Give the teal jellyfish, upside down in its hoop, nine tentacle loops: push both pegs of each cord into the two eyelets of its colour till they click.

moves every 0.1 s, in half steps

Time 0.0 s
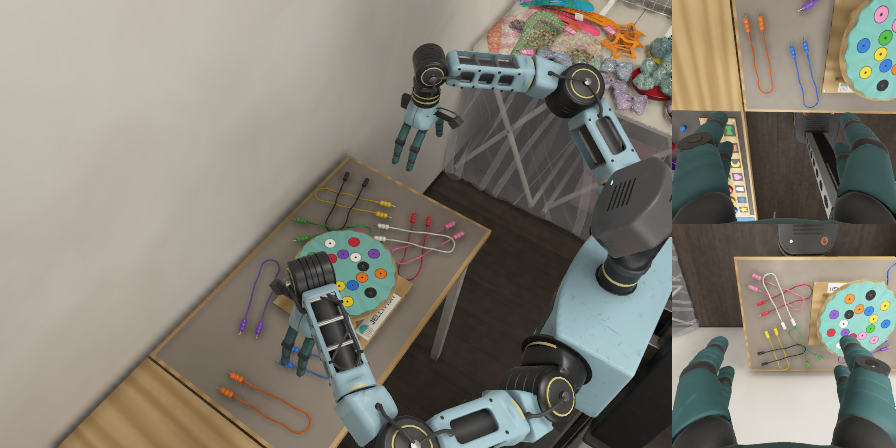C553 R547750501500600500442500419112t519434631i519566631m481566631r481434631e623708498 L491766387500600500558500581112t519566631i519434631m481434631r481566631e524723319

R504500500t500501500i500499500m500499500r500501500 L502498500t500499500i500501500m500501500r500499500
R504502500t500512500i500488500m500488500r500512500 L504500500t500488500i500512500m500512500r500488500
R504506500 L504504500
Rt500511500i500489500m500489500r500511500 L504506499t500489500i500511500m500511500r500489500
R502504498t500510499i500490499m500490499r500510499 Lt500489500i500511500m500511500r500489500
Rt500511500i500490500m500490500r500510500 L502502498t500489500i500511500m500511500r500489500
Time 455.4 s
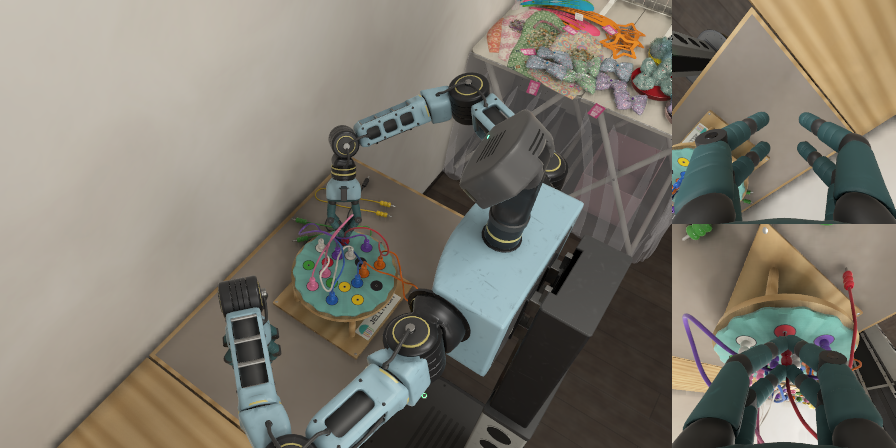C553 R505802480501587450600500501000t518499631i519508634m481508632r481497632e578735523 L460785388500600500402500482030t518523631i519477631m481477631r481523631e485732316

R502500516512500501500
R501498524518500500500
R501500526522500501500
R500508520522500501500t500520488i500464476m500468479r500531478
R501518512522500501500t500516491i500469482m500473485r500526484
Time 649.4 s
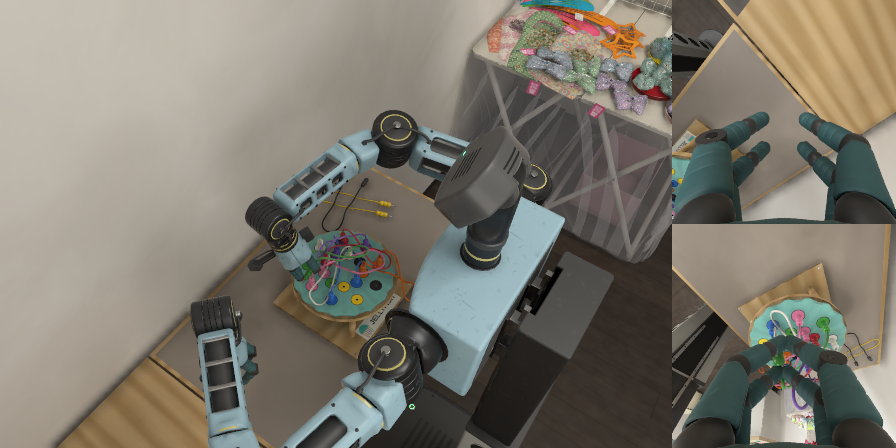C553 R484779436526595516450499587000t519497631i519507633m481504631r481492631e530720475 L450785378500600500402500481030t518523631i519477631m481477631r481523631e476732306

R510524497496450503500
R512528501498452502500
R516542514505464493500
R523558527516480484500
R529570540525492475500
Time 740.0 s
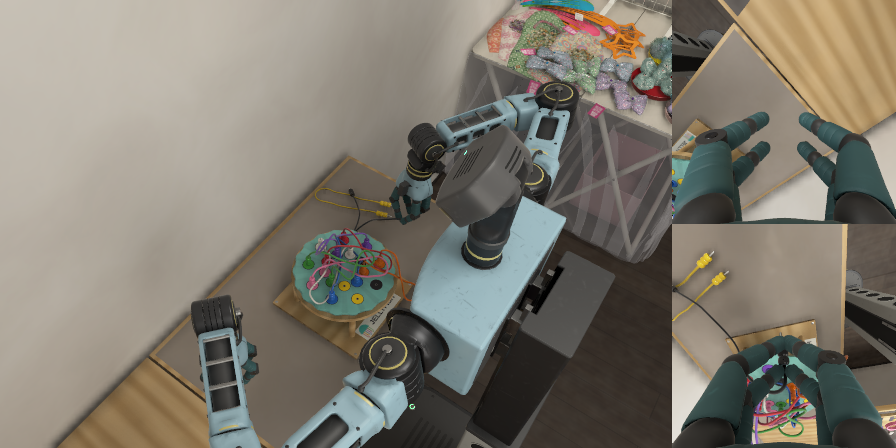C553 R544793485489599490566500424000t519496631i519505633m481509633r481493633e623732512 L450785378500600500402500481030t518523631i519477631m481477631r481523631e476732306

hold
hold
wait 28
R488506486495502505500
R473514473488504513500
R455522454481508522500
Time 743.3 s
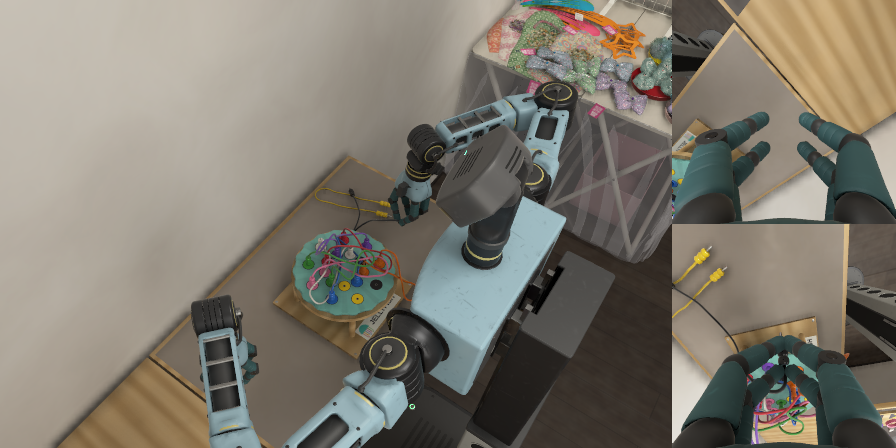C553 R542794484487598488565500424000t519496631i519505633m481509633r481493632e622733513 L450785378500600500402500481030t518523631i519477631m481477631r481523631e476732306

R441526440476512529500
R432526431476512531500e466508516
R424524428478512532500e447508518
R420518430483508524500
R421512436
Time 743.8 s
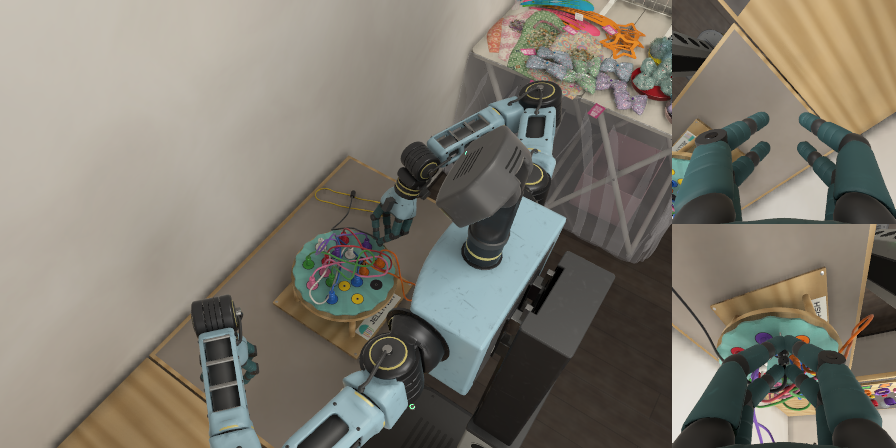C553 R529798471468592477559500420000t519496631i519505633m481509633r481493632e614734516 L450785378500600500402500481030t518523631i519477631m481477631r481523631e476732306

R432508447
R447504459
R467500476
hold
R495498493
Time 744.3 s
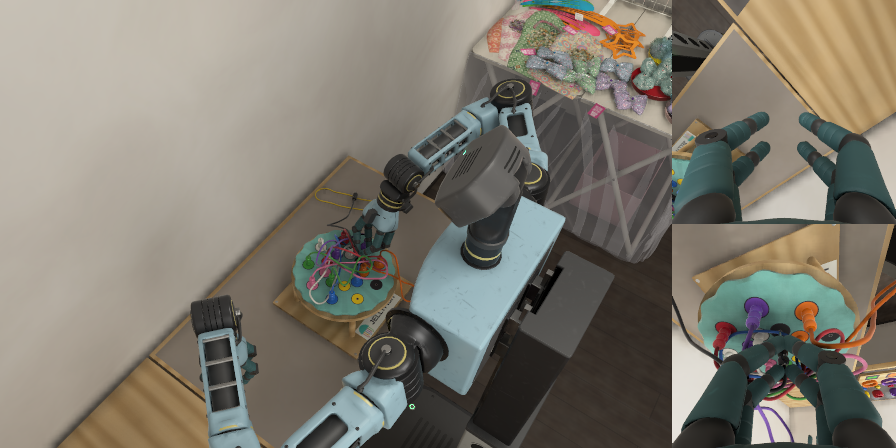C553 R519800464466590475559500419000t519496631i519505633m481509633r481493632e601736519 L450785378500600500402500481030t518523631i519477631m481477631r481523631e476732306

hold
R500500498
hold
hold
hold
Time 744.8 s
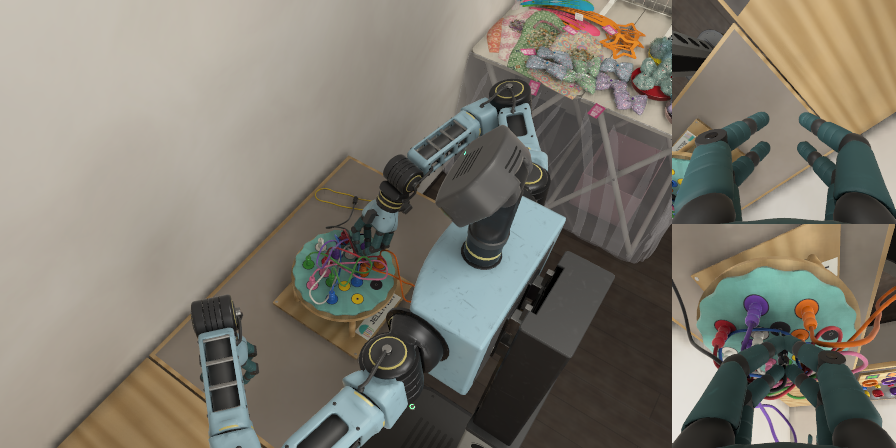C553 R518799464465590475559500419000t519496631i519505633m481509633r481493632e600736519 L450785378500600500402500481030t518523631i519477631m481477631r481523631e476732306

hold
hold
hold
hold
hold
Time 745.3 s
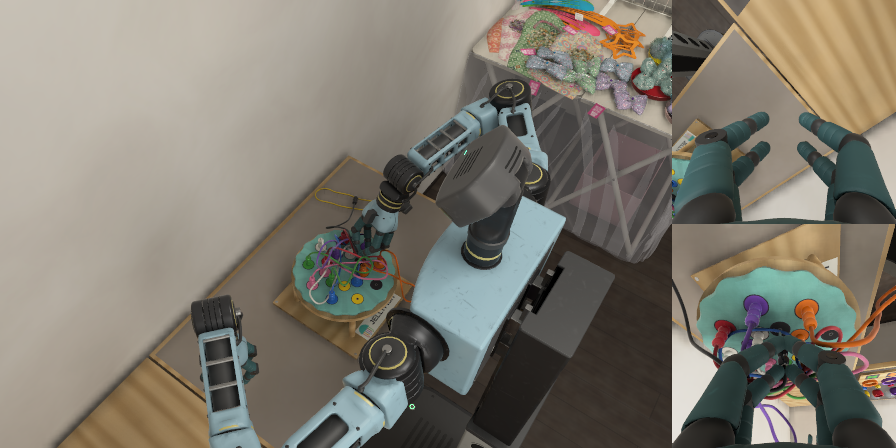C553 R518799464465590475559500419000t519496631i519505633m481509633r481493632e600736519 L450785378500600500402500481030t518523631i519477631m481477631r481523631e476732306

hold
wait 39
R506500503
R511500505
R511504505
R506508501
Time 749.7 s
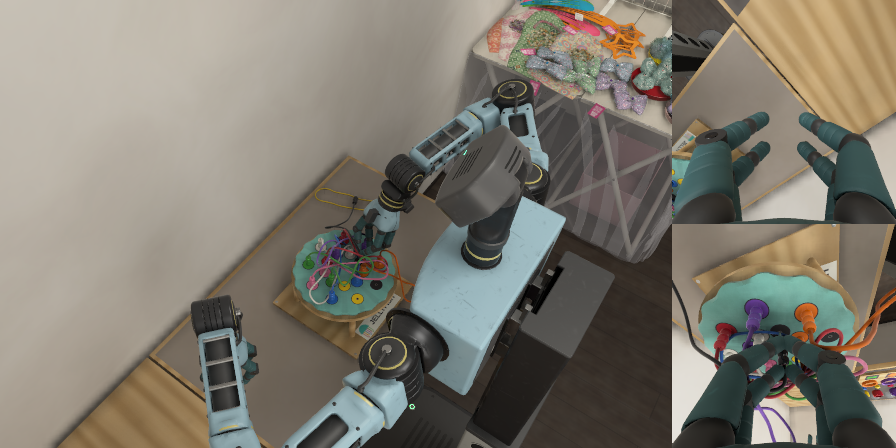C553 R519800465465590475559500419000t519496631i519505633m481509633r481493632e602736519 L450785378500600500402500481030t518523631i519477631m481477631r481523631e476732306

R497508496
R489506491
R483504488
R480502485
R478500485
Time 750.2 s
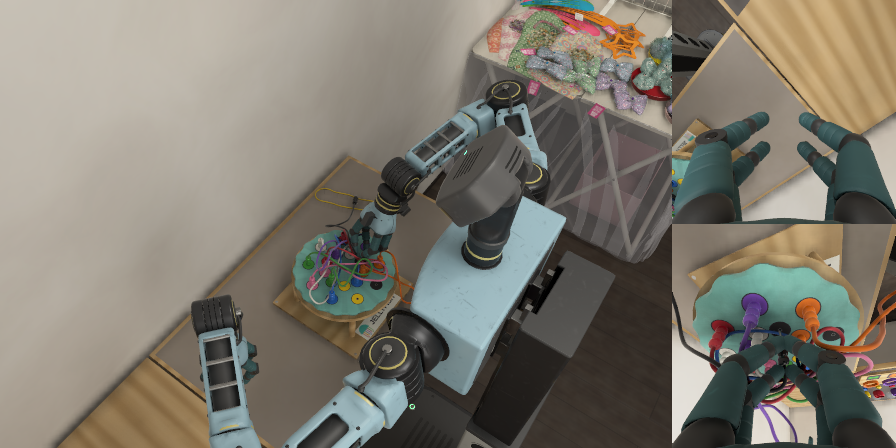C553 R517801463465590475559500419000t519496631i519505633m481509633r481493632e599737519 L450785378500600500402500481030t518523631i519477631m481477631r481523631e476732306

R480500485
R491496493
R506494501
R517492506
R523492509
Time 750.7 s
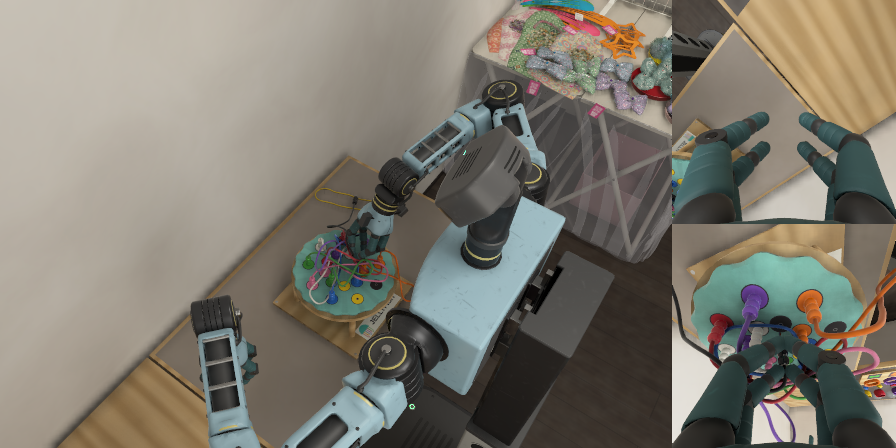C553 R516800463465590475559500419000t519496631i519505633m481509633r481493632e597737519 L450785378500600500402500481030t518523631i519477631m481477631r481523631e476732306

R519494508
hold
hold
hold
hold
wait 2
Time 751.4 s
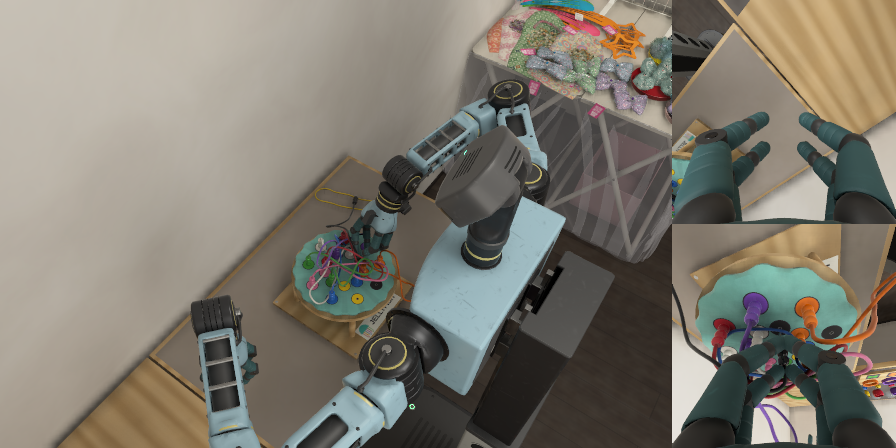C553 R518800463465590475559500419000t519496631i519505633m481509633r481493632e600736519 L450785378500600500402500481030t518523631i519477631m481477631r481523631e476732306

hold
hold
hold
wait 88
R499500496
R493500493
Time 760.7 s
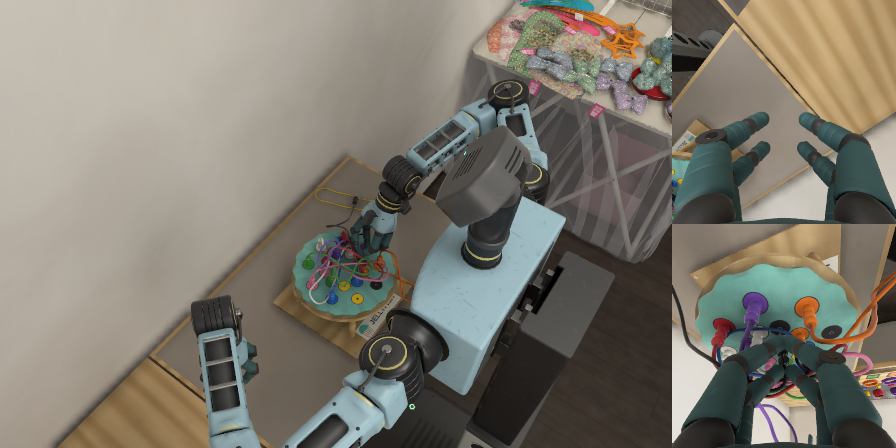C553 R517800463465590475559500419000t519496631i519505633m481509633r481493632e600736519 L450785378500600500402500481030t518523631i519477631m481477631r481523631e476732306

R493504493
R497508496
R504508500
R509504505
R519502510
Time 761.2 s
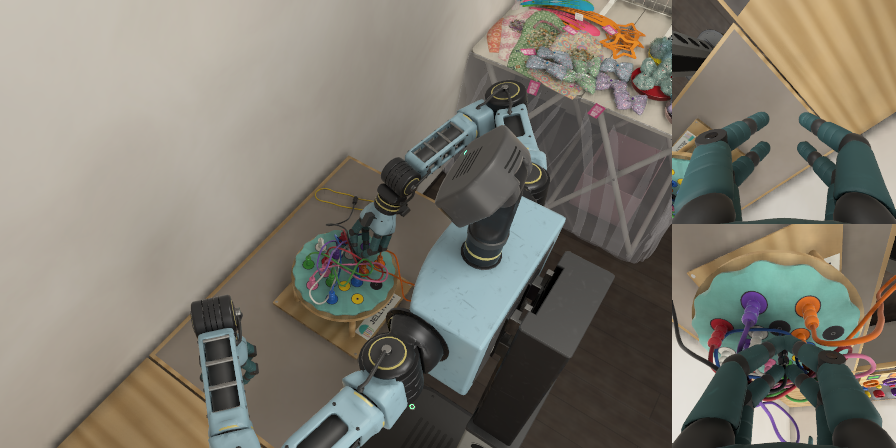C553 R517801463465590475559500419000t519496631i519505633m481509633r481493632e598737519 L450785378500600500402500481030t518523631i519477631m481477631r481523631e476732306

R524500515
R530500518
R532498520
R534498520
R530498520
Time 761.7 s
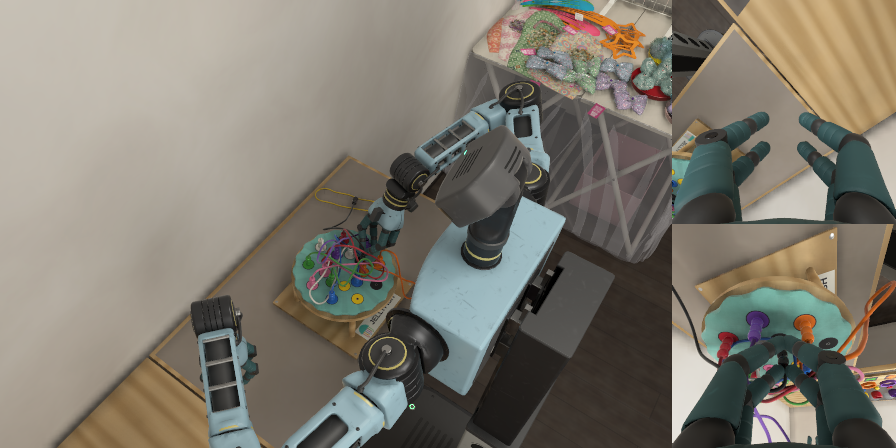C553 R522801467465590475559500419000t519496631i519505633m481509633r481493632e606736518 L450785378500600500402500481030t518523631i519477631m481477631r481523631e476732306

R517498510
R500498500e490492501
R487498490
R480498485
R480496483
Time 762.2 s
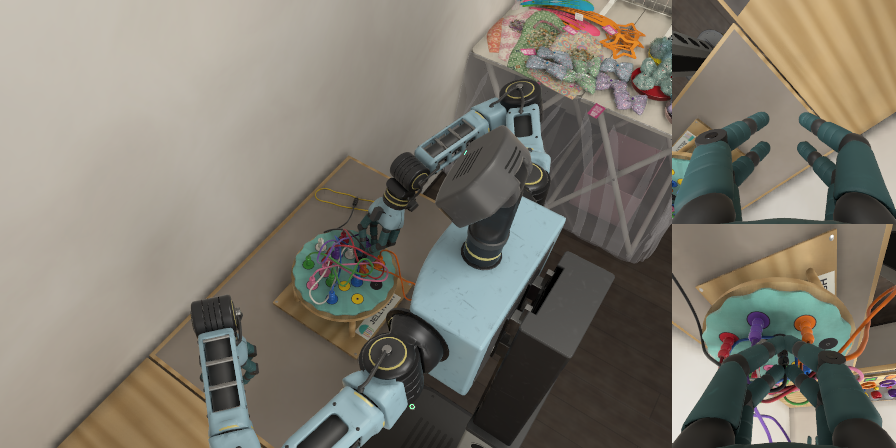C553 R521800466465590475559500419000t519496631i519505633m481509633r481493632e606735518 L450785378500600500402500481030t518523631i519477631m481477631r481523631e476732306

R482496484
R484494486
R486494486
R489496491
hold
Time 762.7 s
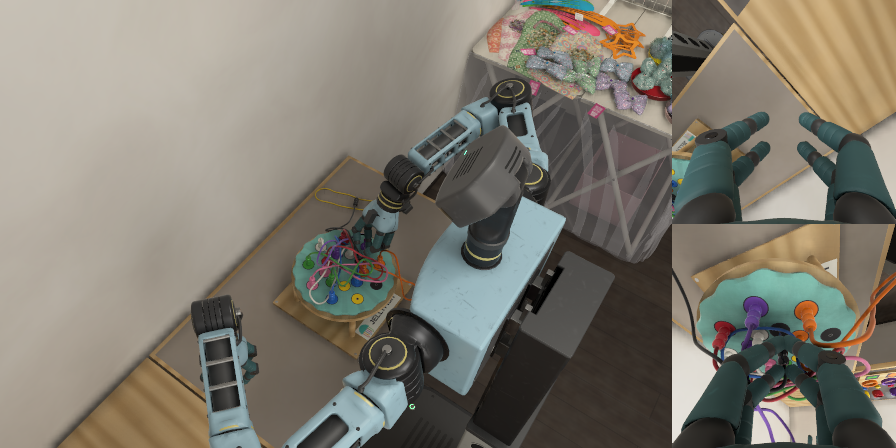C553 R518800464465590475559500419000t519496631i519505633m481509633r481493632e600735519 L450785378500600500402500481030t518523631i519477631m481477631r481523631e476732306

hold
hold
hold
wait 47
R504502500
R506506501
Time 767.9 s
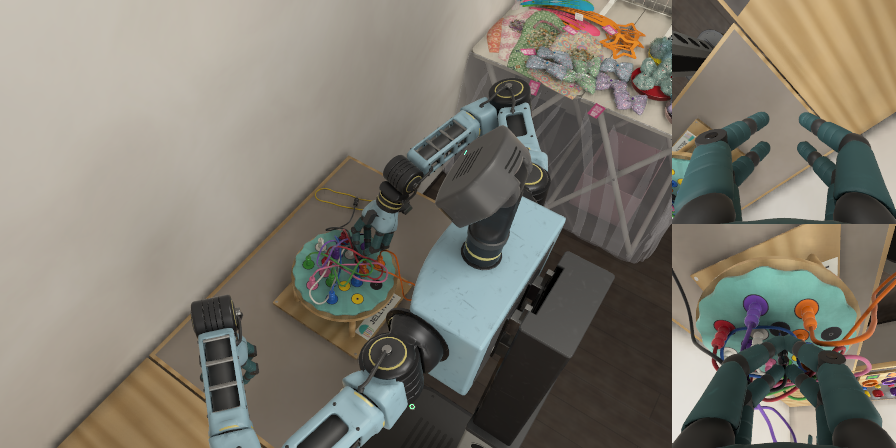C553 R518800464465590475559500419000t519496631i519505633m481509633r481493632e600735519 L450785378500600500402500481030t518523631i519477631m481477631r481523631e476732306

R508506503
R511504505
R517502510
R523500513
R528500516
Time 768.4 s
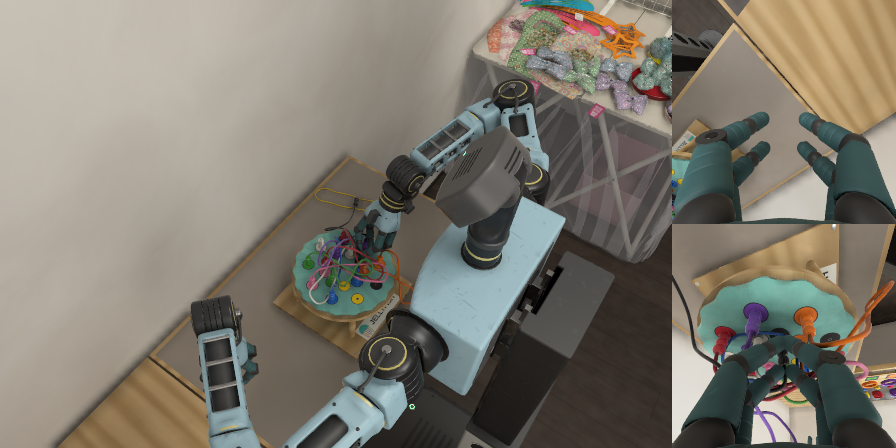C553 R520801465465590475559500419000t519496631i519505633m481509633r481493632e603736518 L450785378500600500402500481030t518523631i519477631m481477631r481523631e476732306

R530498516
R532498516
R530498516
R530500518
R528500516
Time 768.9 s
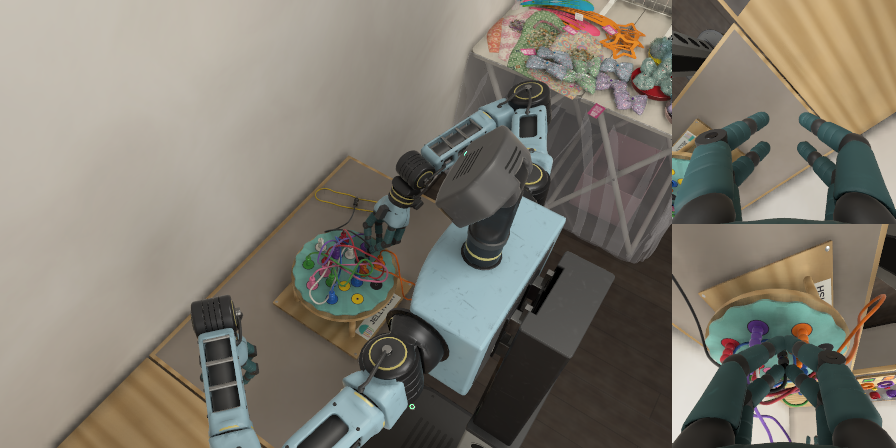C553 R526800468465590475559500419000t519496631i519505633m481509633r481493632e611735517 L450785378500600500402500481030t518523631i519477631m481477631r481523631e476732306

R517500508
R502498500
R489498493
R481498488
R478498485
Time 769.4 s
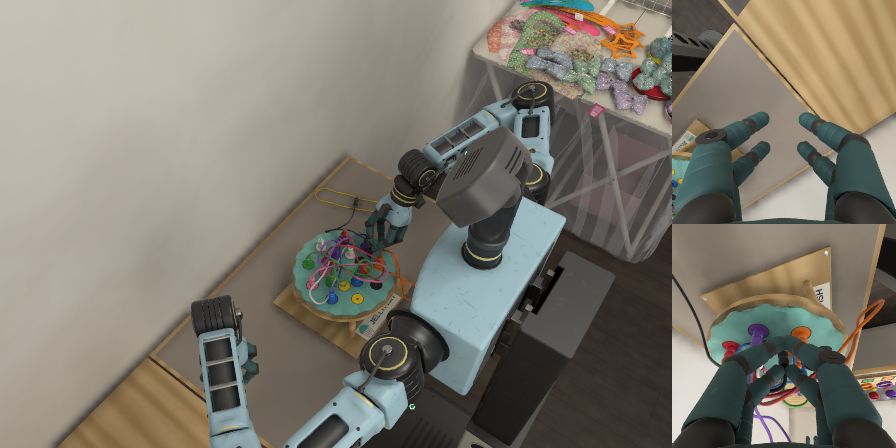C553 R526800469465590475559500419000t519496631i519505633m481509633r481493632e612735517 L450785378500600500402500481030t518523631i519477631m481477631r481523631e476732306

R478498485
R478496483
R476496483
R476496481
R476496481
